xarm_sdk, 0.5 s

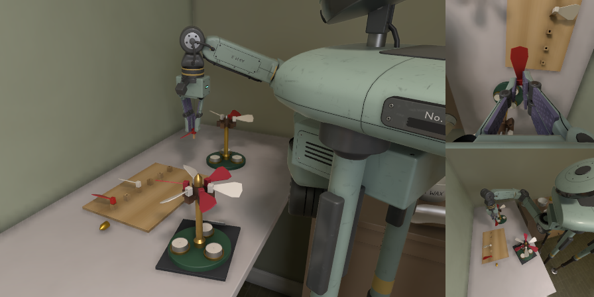R 670 -7 1037, 3 -1 -100, 89 46 2, 10. Base. Camera -108 551 1362, 70 -60 -39, -65 -76 1
arm.set_servo_cartesian([669.5, -6.8, 1036.8, 178.9, 1.1, 117.2])
arm.set_gripper_position(73)
base.move(0.0, 0.0, 0.0)

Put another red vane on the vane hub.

arm.set_servo_cartesian([669.5, -133.7, 1062.6, 179.4, 3.5, 167.1])
arm.set_gripper_position(41)
base.move(-0.2, -0.1, 0.0)
